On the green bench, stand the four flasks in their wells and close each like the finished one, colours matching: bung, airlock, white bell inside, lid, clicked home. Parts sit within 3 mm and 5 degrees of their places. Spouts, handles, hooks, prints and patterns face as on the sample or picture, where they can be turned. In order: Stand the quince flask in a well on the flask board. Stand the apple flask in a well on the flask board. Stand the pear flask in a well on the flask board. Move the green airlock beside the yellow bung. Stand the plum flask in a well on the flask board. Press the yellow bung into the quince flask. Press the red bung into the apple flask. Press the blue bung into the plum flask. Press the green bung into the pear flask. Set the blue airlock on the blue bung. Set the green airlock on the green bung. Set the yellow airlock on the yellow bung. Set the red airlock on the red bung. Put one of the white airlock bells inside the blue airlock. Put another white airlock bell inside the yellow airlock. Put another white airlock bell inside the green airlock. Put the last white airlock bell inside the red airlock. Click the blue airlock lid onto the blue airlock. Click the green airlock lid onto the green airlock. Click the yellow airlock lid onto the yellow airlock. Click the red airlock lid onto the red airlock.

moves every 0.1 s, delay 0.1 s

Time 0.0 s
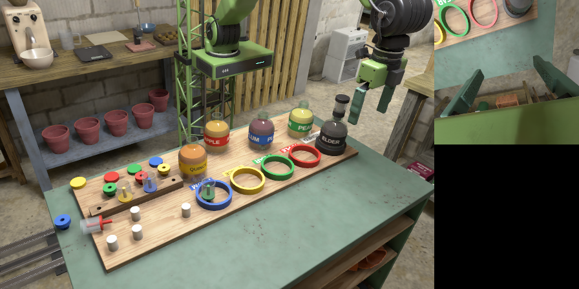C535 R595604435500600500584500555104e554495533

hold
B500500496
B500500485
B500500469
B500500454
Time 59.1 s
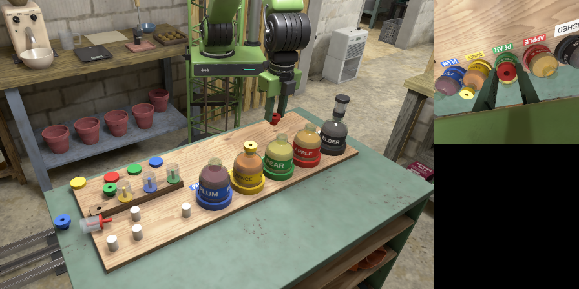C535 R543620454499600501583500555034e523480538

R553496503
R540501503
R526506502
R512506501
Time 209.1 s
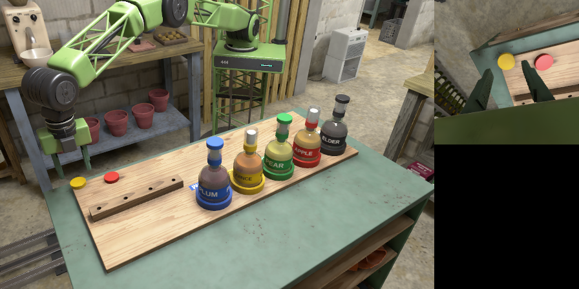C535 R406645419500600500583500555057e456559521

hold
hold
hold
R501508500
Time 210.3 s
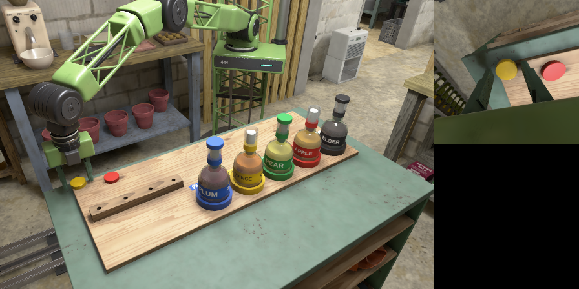C535 R407655419499600500583501555050e456562520

hold
R500500500500500500460
R500500500500500500460
R500500500500500500460
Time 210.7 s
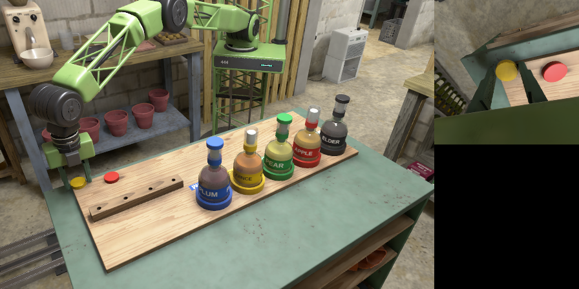C535 R406656419499600500583501555041e456562520

hold
hold
hold
R500493500
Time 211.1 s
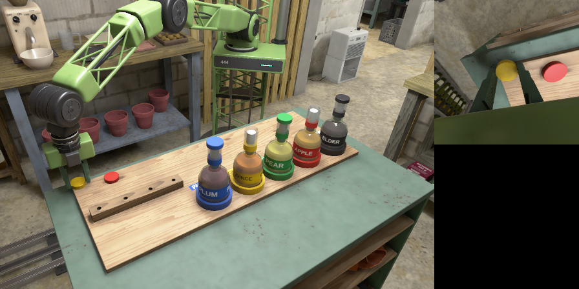C535 R406656419499600500583501555039e456562520

R501485500
R505477500
R512474501499500499500
R527474502
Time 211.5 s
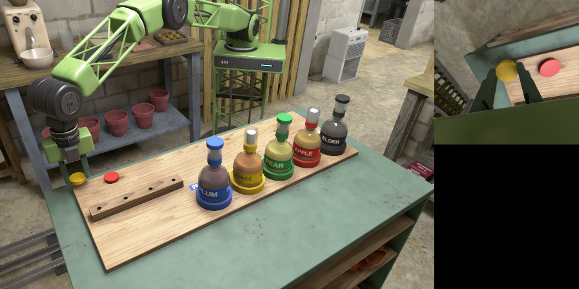C535 R407651419499600500583501555039e456559520

R541476502499500499500
R550479501498500499500
R552479502498500499500
R552478503498500498500
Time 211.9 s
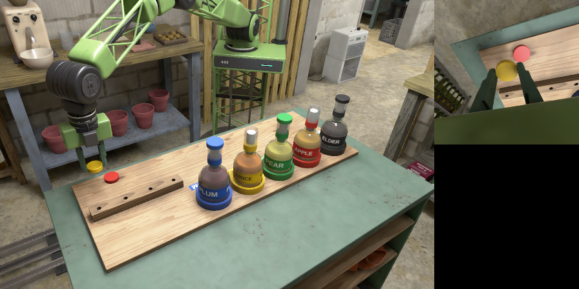C535 R423641420500600498583501555039e466543523

R553479502
R552479503498500498500
R553480502
R552479503498500498500
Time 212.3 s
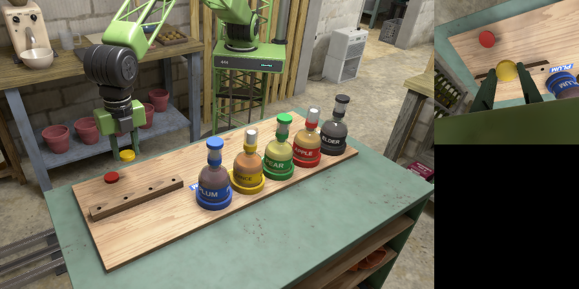C535 R445632421502600495583501555039e479527527

R552480502
R552479503498500498500
R552479502
R552479502499499499500
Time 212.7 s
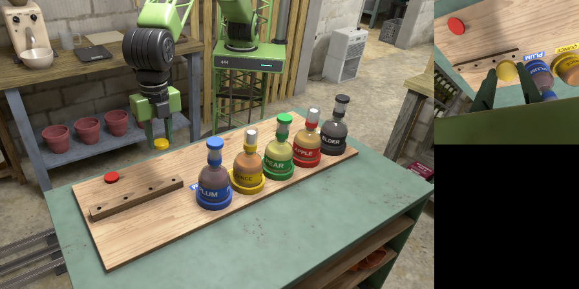C535 R468623422504600492583501555039e492515531

R552480502498499499500
R552480503498500498500
R552479503498500498500
R552479502498500498500
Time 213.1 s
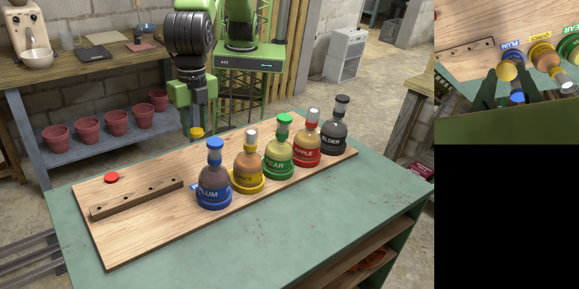C535 R490614424506599489583501556039e504505535

R552480502
R551483502499500499500
R547490502498500499500
R533500502
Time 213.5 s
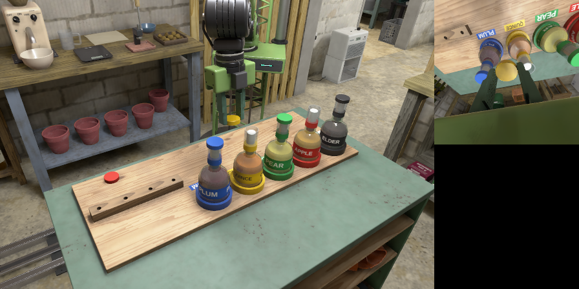C535 R512606425508599487583501556039e516498539

R519509501
R508510499500500499500
hold
hold
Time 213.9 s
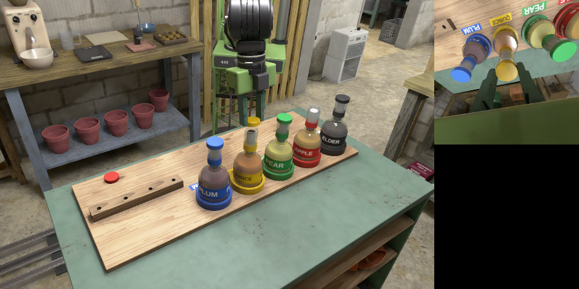C535 R522608425508599485583501555039e521497540

hold
hold
R500500500
R500503500
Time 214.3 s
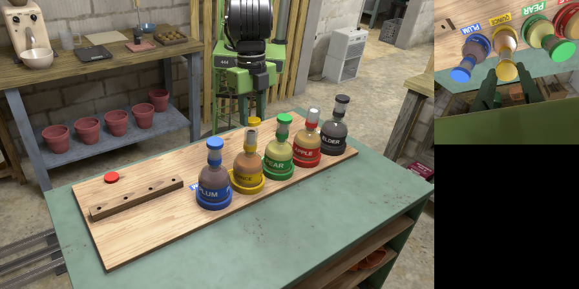C535 R522607426509599485583501555039e521497540

R499507500501500500500
R499508500
R499508500
R500505500
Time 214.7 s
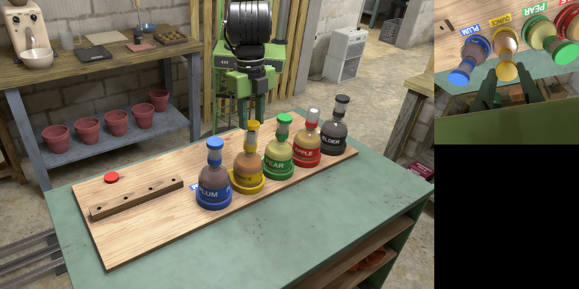C535 R522610425509599486583500555039e521498539

R501503498
R502502497503500501500
R501502499506500504500
R500504500509500506500
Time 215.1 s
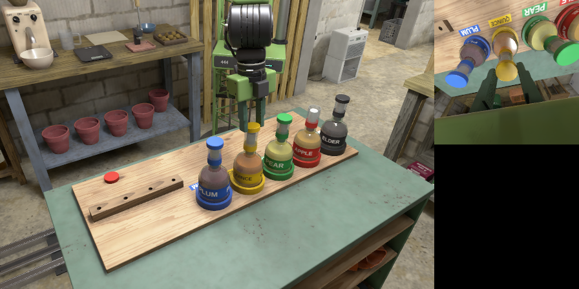C535 R522611425507599489583500555039e522500538

R499505502510500507500
R498505501508500505500
R499503501
R500503501
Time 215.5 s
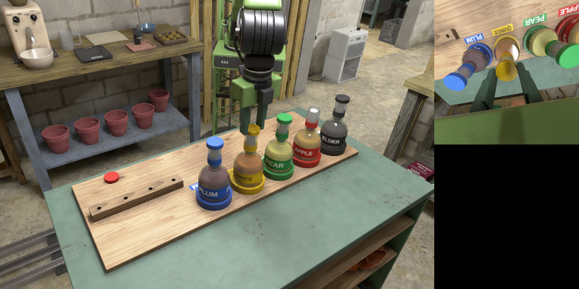C535 R522613425499600501583500555039e524506533

hold
R500503500
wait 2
R500502500
R500501500501500500515
R500500500
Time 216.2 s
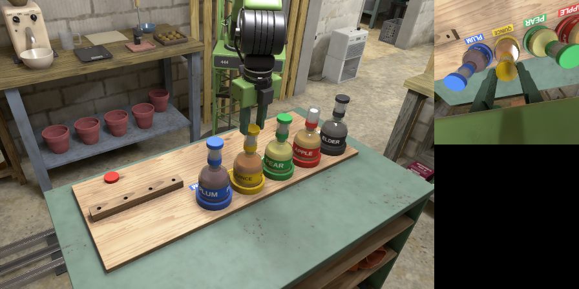C535 R522613425499600501583500555039e525507532

R500500500500500500500
hold
hold
hold
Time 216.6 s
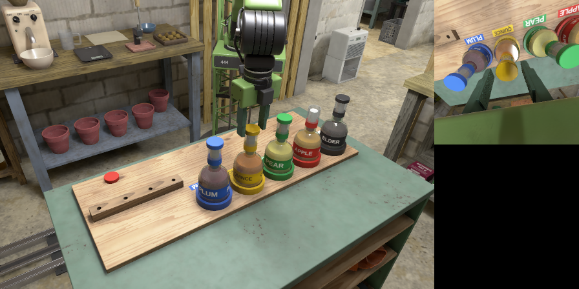C535 R522613426499600501583500555054e525507532

hold
R500497500
R500493500
R500491500
R500492500
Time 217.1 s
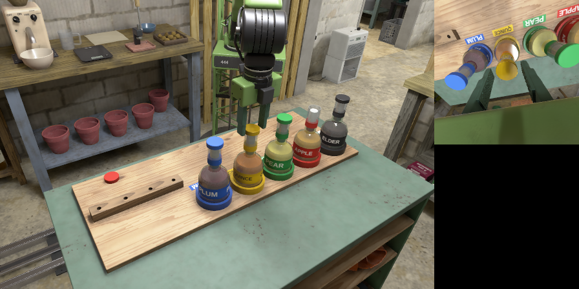C535 R522612426499600501583500555054e525506533

R500495500
R500497501499500499460
R500501501
R500503500
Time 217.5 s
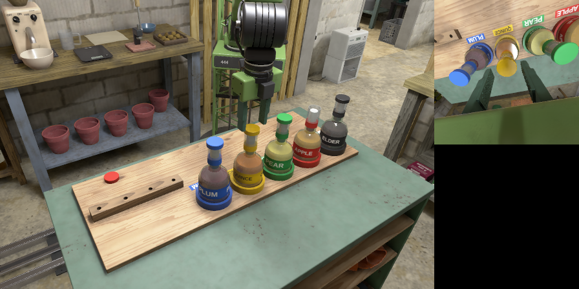C535 R522609426500600501583500555052e524505533

R500506499
R500508500
R500508500
R500508500
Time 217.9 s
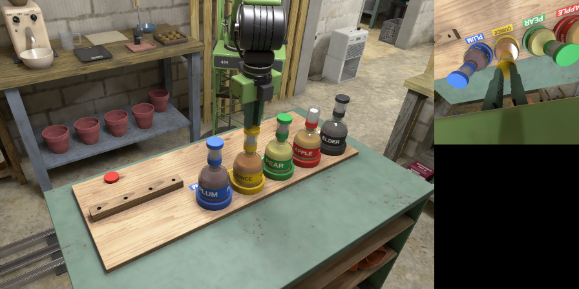C535 R522611426500600500583500555014e524505533

R500508500
R500512500
R500516500
R500520500
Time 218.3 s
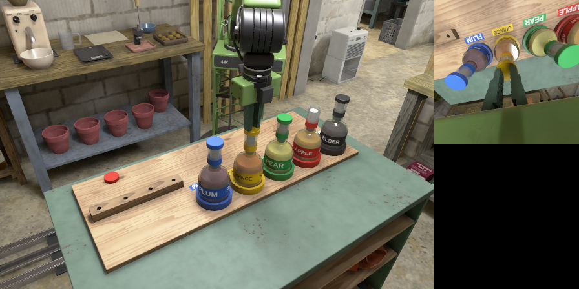C535 R522612426500600500583500555014e524506533

R500521500
R500520500
R500513500
R500507500
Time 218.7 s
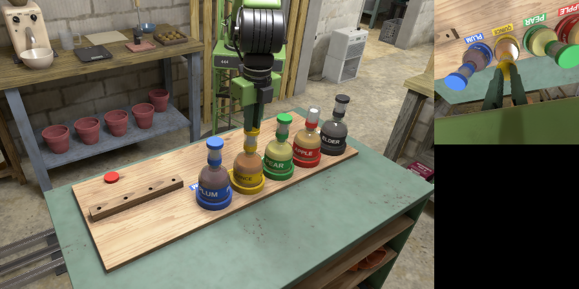C535 R522613426500600499583500555014e524506533

R500505500
R500504500
R500503500
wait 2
R499494500500500500540
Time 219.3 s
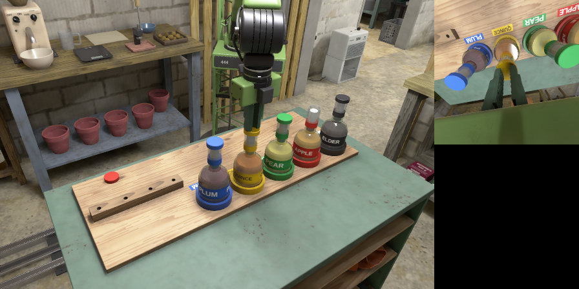C535 R522612426500600500583500555014e524506533

R497486501500500500540
R488485507500500500540
R476491513500500500532
R462500516
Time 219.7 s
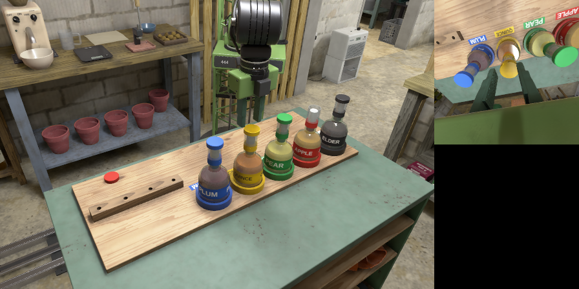C535 R519608427500600500583500555045e523504535

R454506518
R450513513
R449517508
R449520503
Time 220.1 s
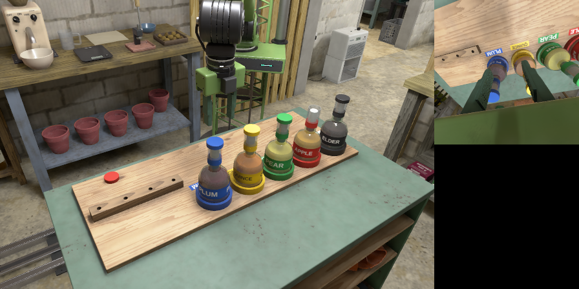C535 R499611433500600500583500555057e513500538

R449521499
R450522496
R450522495
R450523495
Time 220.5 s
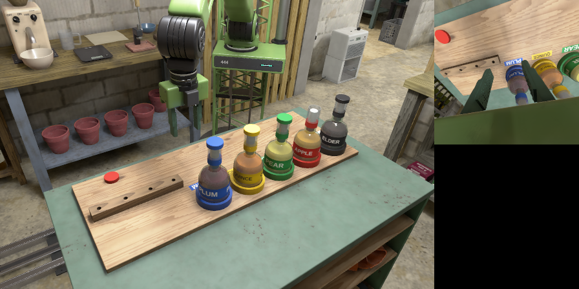C535 R477620433500600500583500555057e500506535

R450523494
R451523493500500501500
R451523494
R451523494
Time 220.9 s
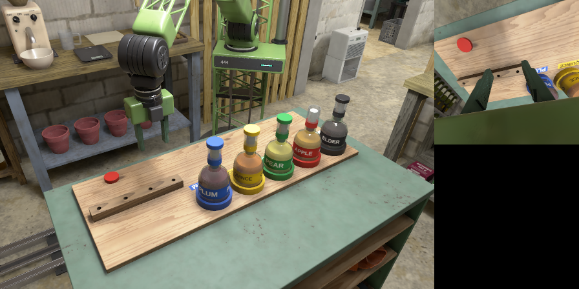C535 R456630430500600500583500556057e487516531

R450523494
R451523493
R455522494
R467521496
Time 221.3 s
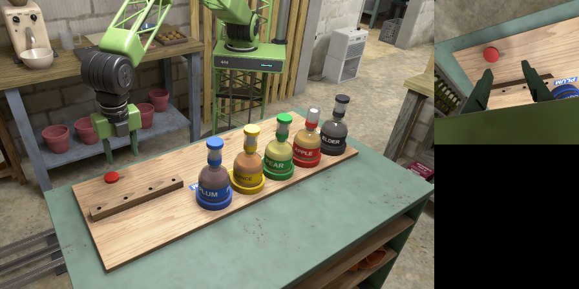C535 R435640427500600500583500556057e475529527

R480518497
R491510498
hold
hold
